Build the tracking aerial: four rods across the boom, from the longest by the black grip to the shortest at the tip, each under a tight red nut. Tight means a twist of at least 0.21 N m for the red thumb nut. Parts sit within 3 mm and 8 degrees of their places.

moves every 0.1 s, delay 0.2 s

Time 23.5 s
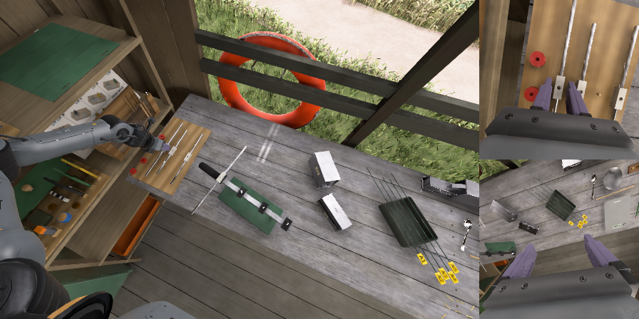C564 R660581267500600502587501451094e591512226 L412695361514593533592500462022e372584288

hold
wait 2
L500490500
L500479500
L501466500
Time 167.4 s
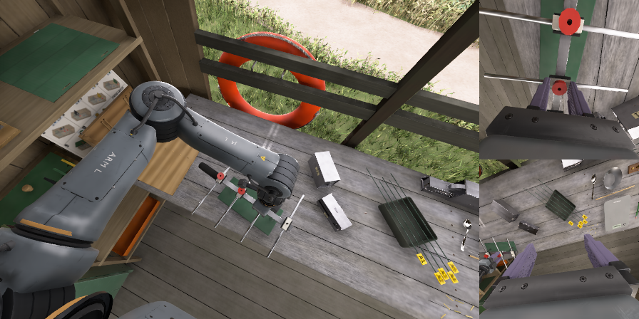C564 R660581267500600502587501451094e592512226 L523672285500600500546500589036e462573311

hold
hold
hold
hold
L499500499500523501500
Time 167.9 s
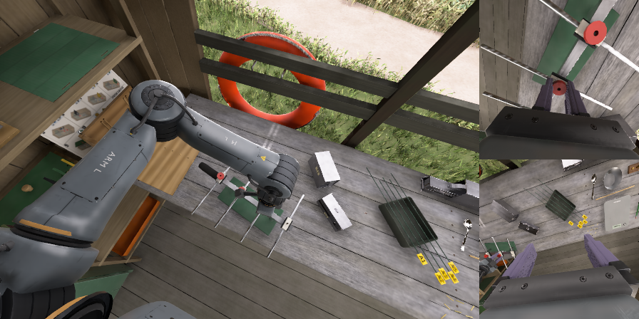C564 R660581267500600502587501451094e592512226 L523672285500600500529500596026e462573311

L499500499500545501500e505485498
Re499498499 L499500499499553500500
L499500499499554500500
L499500499500554501500e508483497
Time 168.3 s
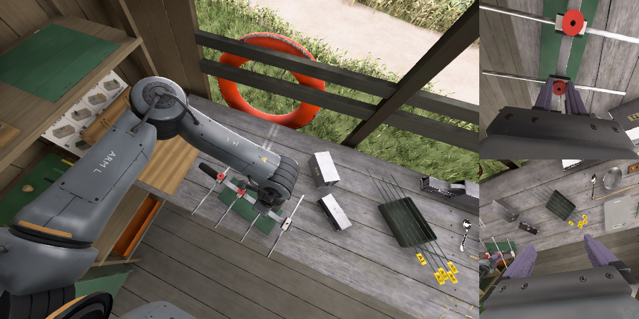C564 R660582267500600502587501451094e591512227 L523673285500600500574500567026e463570310

L499500499500554501500
L499500499500555500500
L498500499500555500500
L498500499500554500500e509483494
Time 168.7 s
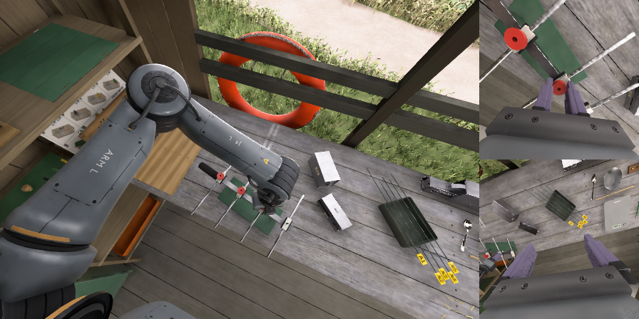C564 R660581267500600502587501451094e591512226 L524672285500600500600500491026e466562309

L498500499500554501500
L498500499500554501500
L498500499500554500500
L498500500500554500500e511483491
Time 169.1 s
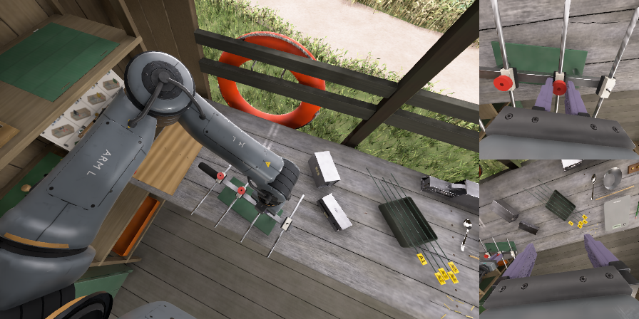C564 R660581267500600502587501451094e591512226 L524672285500600500561499421026e470555307

L497500500500555501500
L499500500501555500500e506492495
L500499500500554500500
L500499500500554500500e501498499
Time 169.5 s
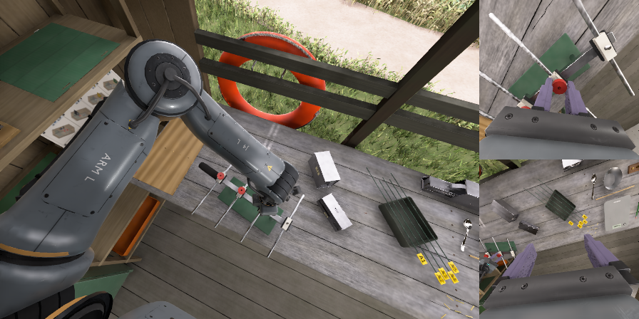C564 R660581267500600502587501451094e591512226 L523672285500600500484500401026e473550304

L501500499500555500500e500500500
L500500499500555500500e500500500
L500500499500551500500e501499499
L499500498500532500500
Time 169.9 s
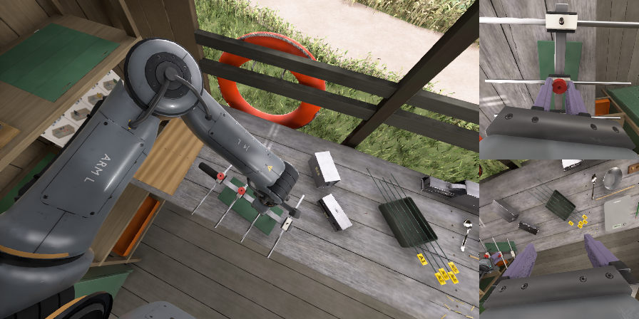C564 R660581267500600502587501451094e591512226 L523672285500600500417500445027e474549303

L499500499
hold
hold
L499500499500501501514
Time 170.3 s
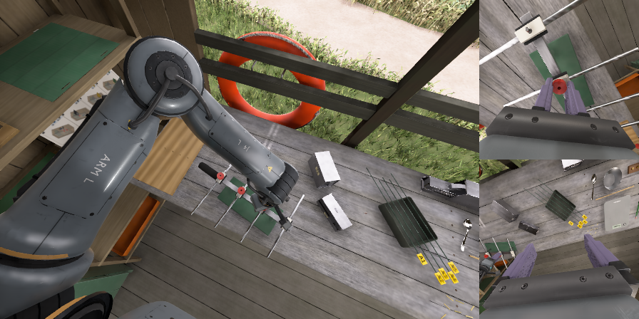C564 R660581267500600502587501451094e591512226 L523672285501600500405501469026e474549303

hold
hold
L499500499
hold
hold
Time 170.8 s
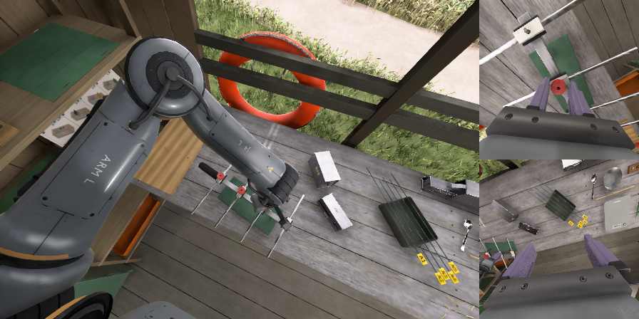C564 R660581267500600502587501451094e591512226 L523672285500600500405500470040e475548303

L500494501
L499482501500499499500
L488479505501496498500
L470485511503491496500e462489515
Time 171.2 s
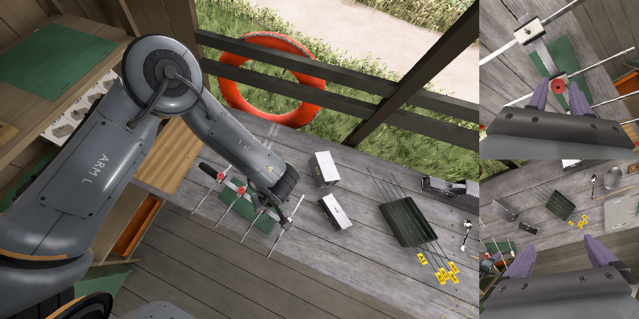C564 R660581267500600502587501451094e591512226 L523668285501600500405501470040e473546303

L456492515504486493500e442504524
L451497516505483493500e429519527
L449500518505481494500e427526521
L449501518505480494500e431520511
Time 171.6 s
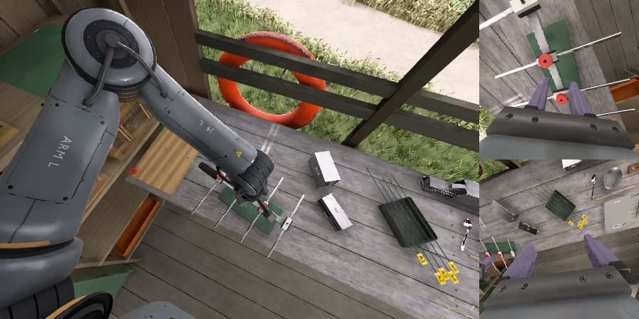C564 R660581267500600502587501451094e591512226 L506664291508599507413511452040e450547312

L449501518505478494500e428521504
L449500518504476495500e426528497
L448500518504474495500e426527488
L447500518504473496500e432522481
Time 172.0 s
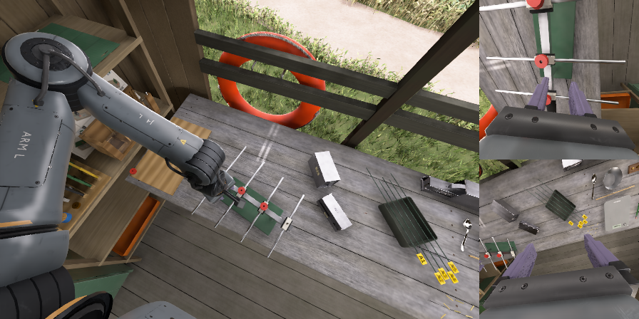C564 R660582267500600502587501451094e591512226 L484664299513598518435522427040e417558314

L447500518503473497500
L448500518502472497500e441515469
Re500500500 L447500518501471497500e443513464
L445501517501471497500e450506462
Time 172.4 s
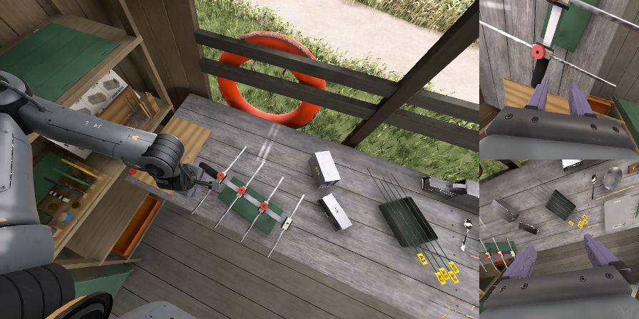C564 R660581267500600502587501451094e591512226 L463664306510596526466528410040e395564307

L446501516500471497500
L448499517500471497500
L447500517499471498500
L446500516498472498500
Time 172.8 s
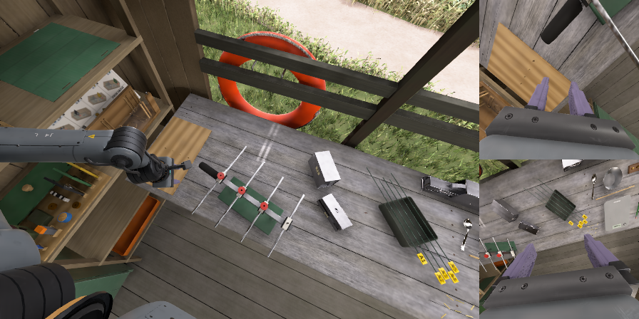C564 R660581267500600502587501451094e591512226 L439664313503596529510529405040e372568290

L447501516497473497500
L447503515497473497500
L447505515496474498500
L449508515496476498500
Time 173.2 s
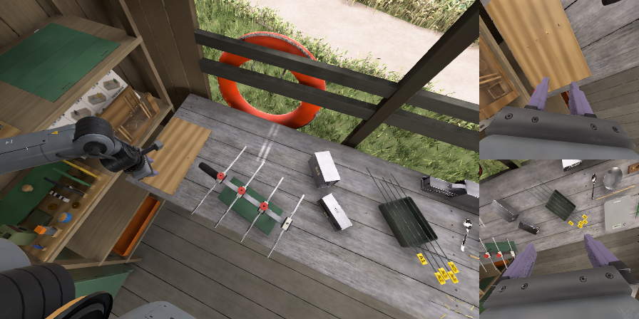C564 R660581267500600502587501451094e591512226 L415664321495597525550524417040e359571273

L450514514495477498500
L452521513494479497500
L460529511494481497500
L471539508494483497500
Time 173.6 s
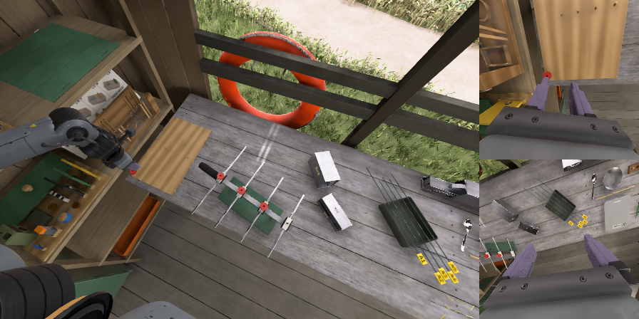C564 R660581267500600502587501451094e591512226 L390671327491599513580515442040e356571266

L483541504495486498500
L492535501497491499500
L498523500498495499500
L500509500
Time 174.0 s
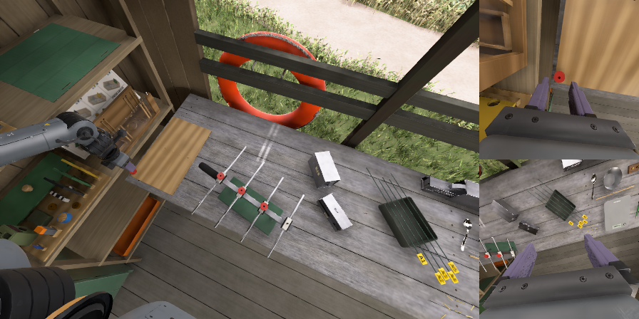C564 R660581267500600502587501451094e591512226 L381686330493600504591508459040e359572273

L500501500
hold
hold
hold
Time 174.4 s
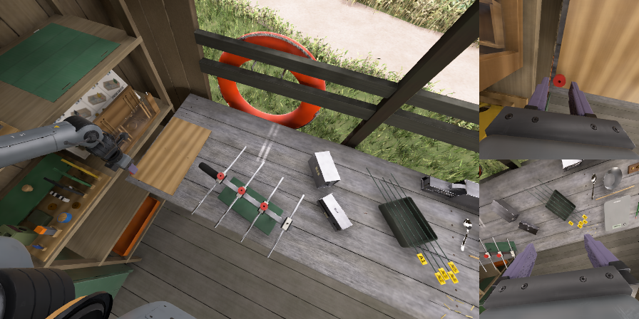C564 R660581267500600502587501451094e591512226 L381690329493600502592507461040e362573276

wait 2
L500509501
L499517501
L499518500
L499513501
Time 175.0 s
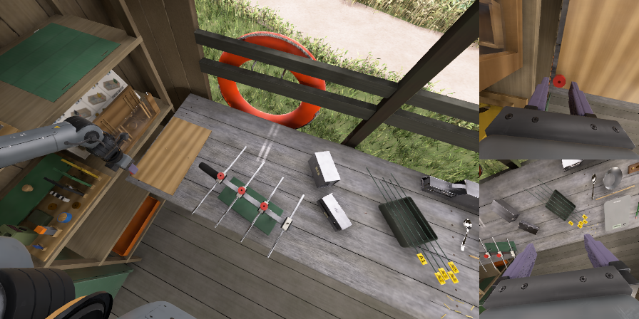C564 R660581267500600502587501451094e591512226 L381691330493600503592507461040e362573277

L500507501
hold
hold
L500500499500499500460
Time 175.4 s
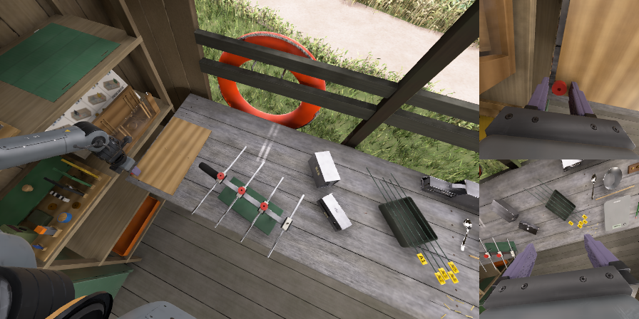C564 R660581267500600502587501451094e591512226 L381697330493600502592507461040e364575280

L500500500
hold
hold
hold
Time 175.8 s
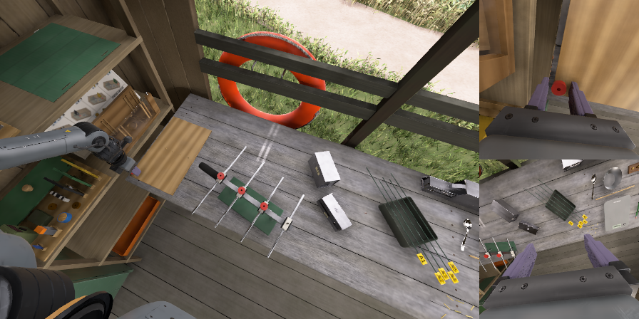C564 R660581267500600502587501451094e591512226 L381697330493600502592507462040e364575280

hold
hold
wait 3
L500488500
L500475500
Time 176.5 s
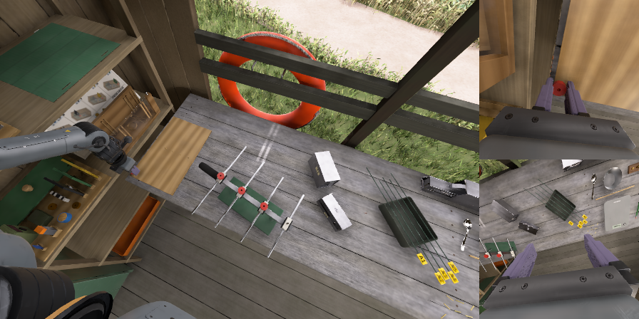C564 R660581267500600502587501451094e591512226 L381697330493600502592507462026e364575280

L501463500502497500500
L506454499504493500500
L513452496506490501500
L521455494507488501500
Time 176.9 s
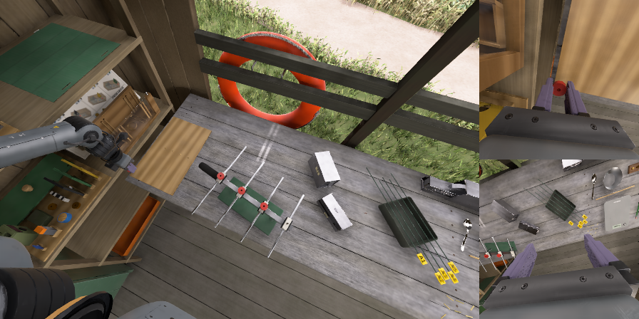C564 R660581267500600502587501451094e591512226 L381687330494600504593508464026e360573275

L530462491507486500500
L538470488507484498500
L545480486507483497500
L549489485507482495500
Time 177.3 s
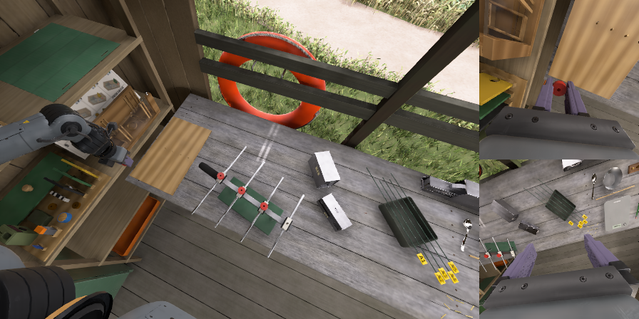C564 R660581267500600502587501451094e591512226 L390667327491599513598511482026e355571265

L551495484506481494500
L551499483506481492500
L551500483506480491500
L550500483504479490500
